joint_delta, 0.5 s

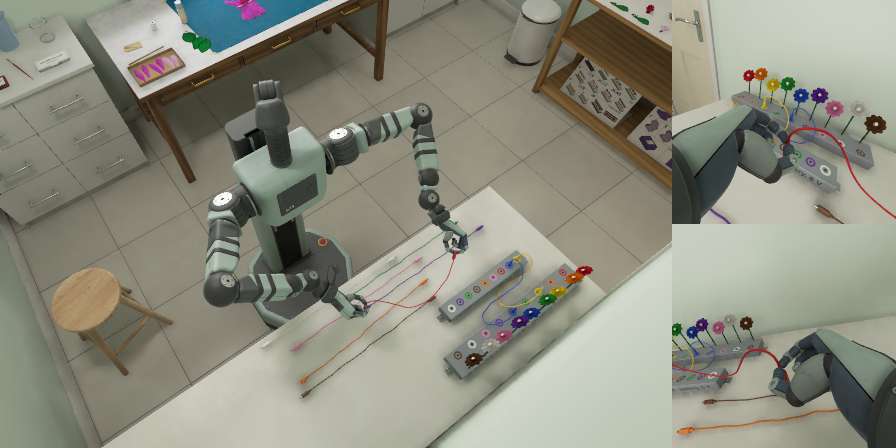R joints 111 33 44 125 -6 51 4, 513 -8 173, 31 81 -50, 94 -35 1, 0, tips 15 30 91, 16 45 92, 6 37 57, -9 35 50. L joints 111 86 47 121 3 35 -14, 541 335 168, 66 -57 -50, -65 -76 1, 0, tips 14 -30 91, 16 -45 92, 6 -37 56, -8 -35 50. Torso joints 683. Base. Camera 900 -359 1570, -42 27 -86, 58 81 -3

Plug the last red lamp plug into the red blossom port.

R499499500499501501501501t501504498i501497498m500500501r500500500 L500497500499499501502500t501496498i500503498m500500500r500500500 B501504500
